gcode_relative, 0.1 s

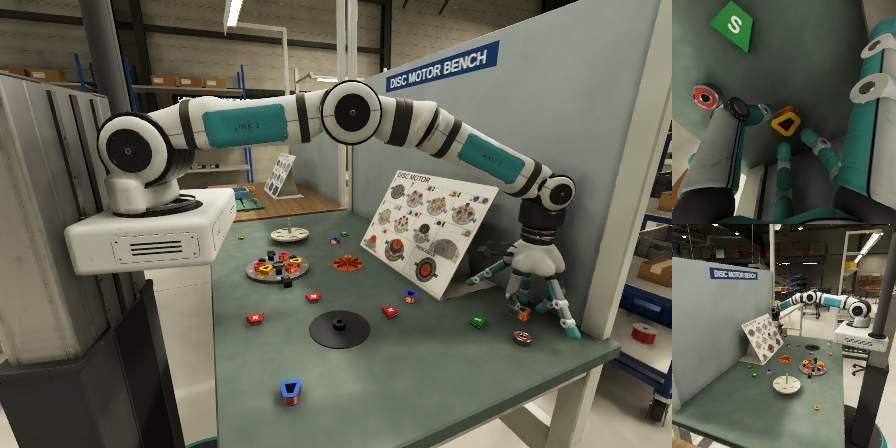R 786 -105 29, 0 0 -100, 96 28 0, 44, tips 0 -29 147, 113 -37 129, 18 24 147, -18 25 147, -110 -36 132. Base. Camera 280 -595 389, 18 94 -28, 98 -19 -1

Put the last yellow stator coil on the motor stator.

G91 G1 X0.0 Y-0.4 Z-1.9 A0.0 B0.0 C0.0 S26.5
M100 (thumb) 0.0 1.0 0.0
